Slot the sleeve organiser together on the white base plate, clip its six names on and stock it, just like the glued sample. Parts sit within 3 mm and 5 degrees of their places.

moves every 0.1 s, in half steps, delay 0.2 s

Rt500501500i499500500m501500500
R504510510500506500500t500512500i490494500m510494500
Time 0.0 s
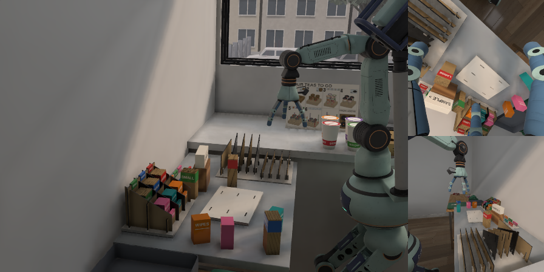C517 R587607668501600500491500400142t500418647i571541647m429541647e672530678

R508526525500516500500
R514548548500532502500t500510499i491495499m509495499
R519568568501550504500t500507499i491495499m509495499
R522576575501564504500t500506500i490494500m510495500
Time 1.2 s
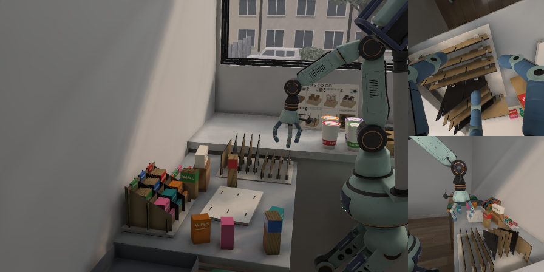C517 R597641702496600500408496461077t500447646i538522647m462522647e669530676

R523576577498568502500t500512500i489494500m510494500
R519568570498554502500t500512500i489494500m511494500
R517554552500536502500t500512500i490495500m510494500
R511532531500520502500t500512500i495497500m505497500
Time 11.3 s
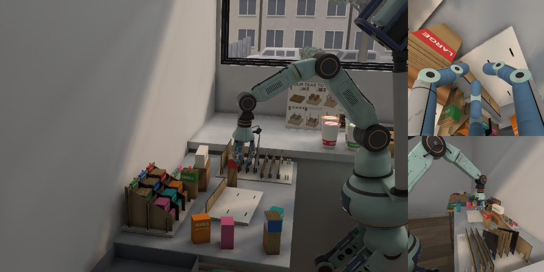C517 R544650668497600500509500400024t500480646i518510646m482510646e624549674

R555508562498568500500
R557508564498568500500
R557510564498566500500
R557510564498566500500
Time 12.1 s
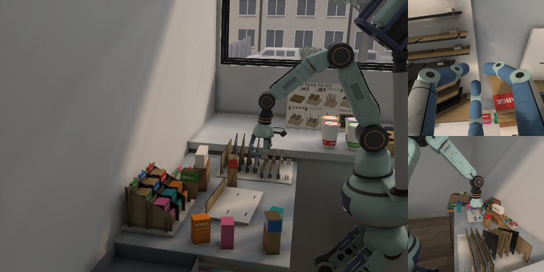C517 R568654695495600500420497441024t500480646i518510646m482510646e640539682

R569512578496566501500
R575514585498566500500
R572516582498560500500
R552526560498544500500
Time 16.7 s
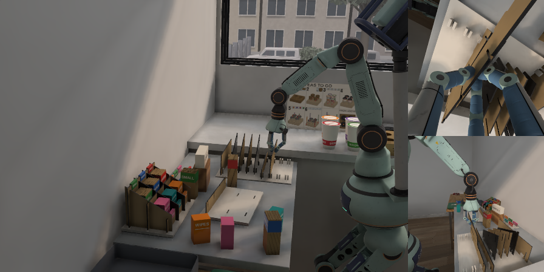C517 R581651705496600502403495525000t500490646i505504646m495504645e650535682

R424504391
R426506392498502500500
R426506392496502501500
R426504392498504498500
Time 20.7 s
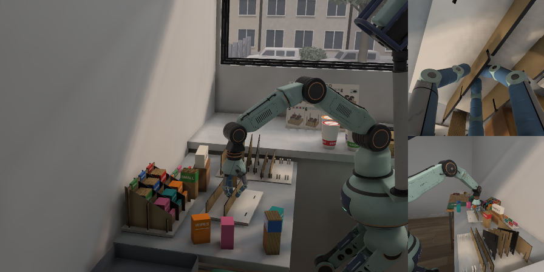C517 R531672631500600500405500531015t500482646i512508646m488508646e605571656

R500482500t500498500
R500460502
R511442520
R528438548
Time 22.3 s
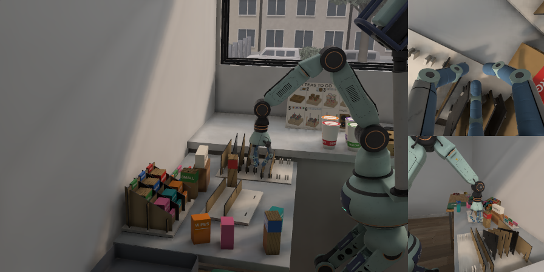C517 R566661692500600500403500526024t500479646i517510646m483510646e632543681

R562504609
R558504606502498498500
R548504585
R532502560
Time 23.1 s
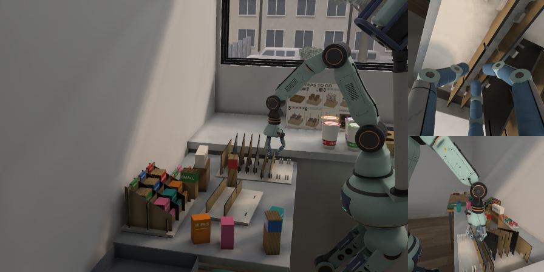C517 R585662727500600500403500523024t500479646i517510646m483510646e640540692

R496514501
R496526501
R496534501
R498536500
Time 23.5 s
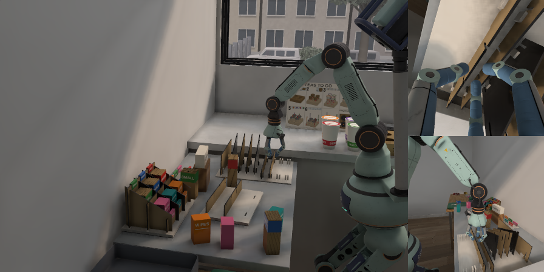C517 R585664727500600500403500523024t500479646i517510646m483510646e639541693

R500530500
R502520500
R502510500
hold
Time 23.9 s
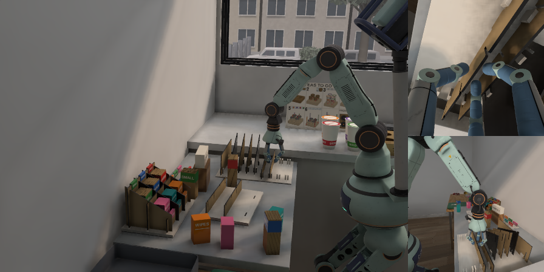C517 R585670727500600500403500523024t500479646i517510646m483510646e635544695

hold
Rt500505500i496498500m503498500
hold
Rt500505500i496498500
Rt500505500i496498500m503498500
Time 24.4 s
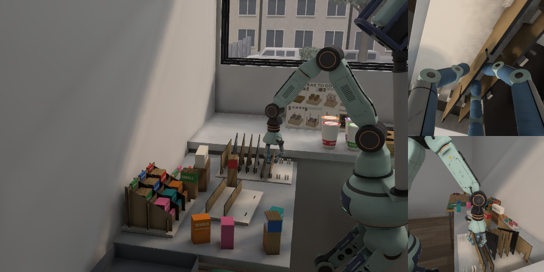C517 R585672727500600500403500523021t500482646i516509646m484509646e634544695

Rt500505500i496498500m503498500
Rt500505500i496497500m503498500
Rt500505500i496497500m504498500
Rt500499500i496497500
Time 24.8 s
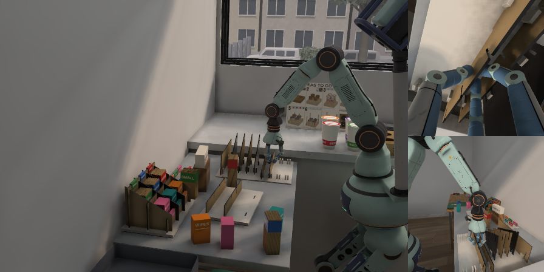C517 R585672727500600500403500523011t500488647i511507647m487507646e634544695

Ri495497499m499500500
Ri495496499m499500500
Rt500506498i495496497m504497498
Rt500515493i486491490m516491491
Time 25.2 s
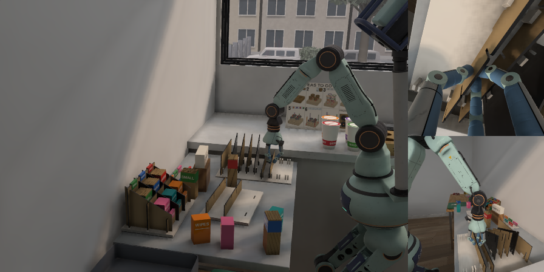C517 R585672727500600500403500523007t500487647i507505647m489506646e634544695

Rt500522487i477486481m525486482
Rt500523485i475484478m525485480
R500498500
R500488500
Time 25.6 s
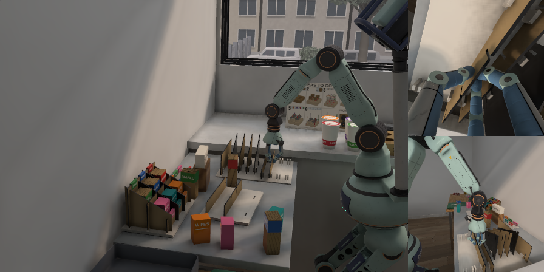C517 R585672727500600500403500523000t500490646i504504645m494504644e634544695

R498476500t500522486
R498464500
R497452494
R489440469
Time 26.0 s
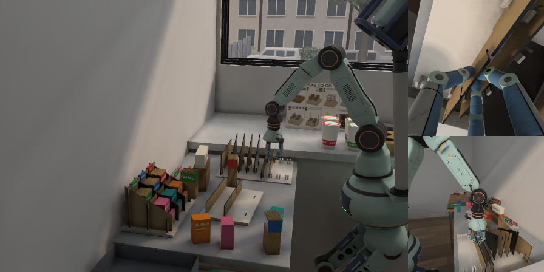C517 R585669727500600500403500523000t500490646i504504645m494504644e636543694

R477436435
R466458404498502498500
R457484383
R453498374
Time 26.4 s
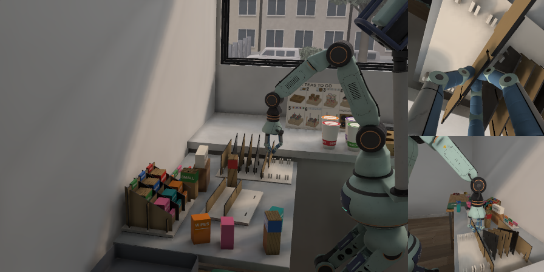C517 R582657720500600501403500523000t500490646i504504645m494504644e642539689

R453498372500502500500
R453498370498504500500
R453498372498504500500
R453498370498504500500
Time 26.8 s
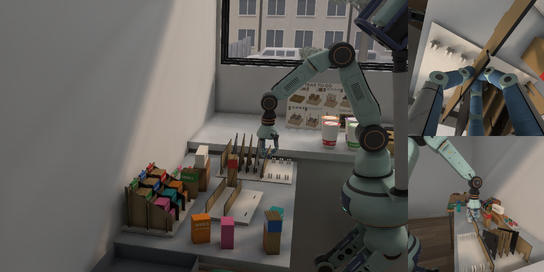C517 R573655694501600501403501525000t500490646i504504645m494504644e640539681

R453498372
R453498374498502500500
R453498370498504500500
R453498372
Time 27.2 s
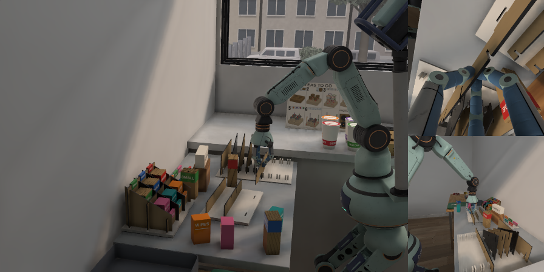C517 R561654663501600501404501527000t500490646i504504645m494504644e634542674

R453504372498502500500
R459528385498502500500
R467556406498502500500
R479564443
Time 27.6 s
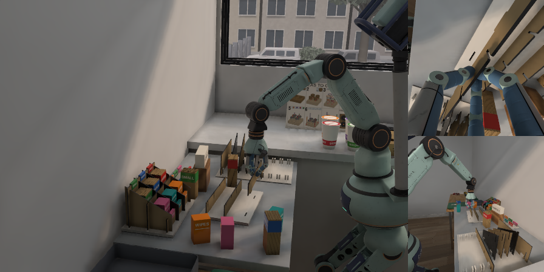C517 R552654636502600501404501530000t500490646i504504645m494504644e624549663

R490556477
R497530496
hold
R500502502
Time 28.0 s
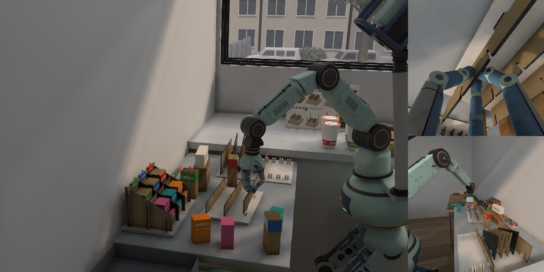C517 R548666625502600501405501530000t500490646i504504645m494504644e616558656

hold
hold
R500504500
R498508498
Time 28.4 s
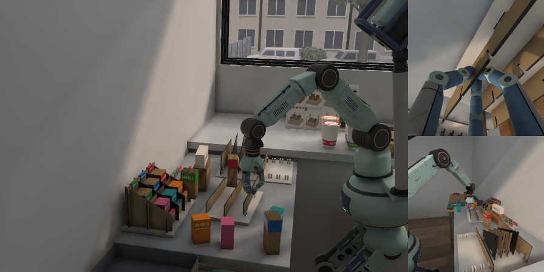C517 R548667626501600500405501530000t500490646i504504645m494504644e615559656

R498512498
R498512500
R500512500
R500510500
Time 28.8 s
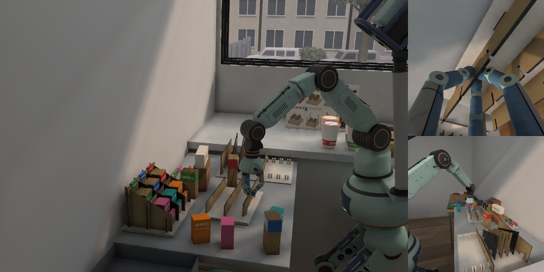C517 R548668625501600500405501530000t500490646i504504645m494504644e615559655

R502512500
R500512502
R500512500
R500510500
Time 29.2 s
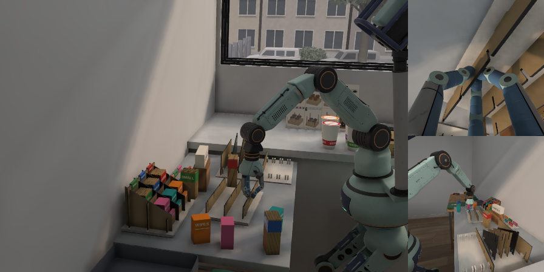C517 R548671625501600500405501530000t500490646i504504645m494504644e614560655

R500506500
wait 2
Rt500515492i483489487m516490489
Rt500504499i496497498m504498498
Rt500498500i501501500m499501500
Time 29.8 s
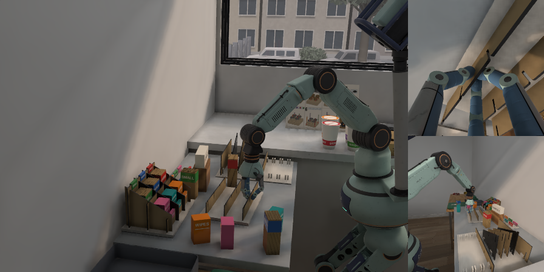C517 R548672625501600500405501530000t500490646i504504645m494504644e613561655

Rt500497500i503502500m497502500
R500502500t500494499i507504500m495503500
Rt500493500i508503501m495502501
Rt500496500i507503501m495502502
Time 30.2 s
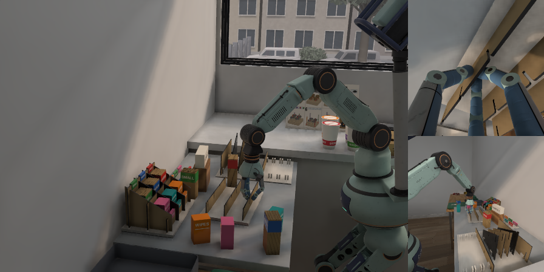C517 R548673626501600500405501530005t500487647i506506646m492506645e613561655

Rm496501501
R500498500i503501500m497501501
R500482500i502500500
R500460500
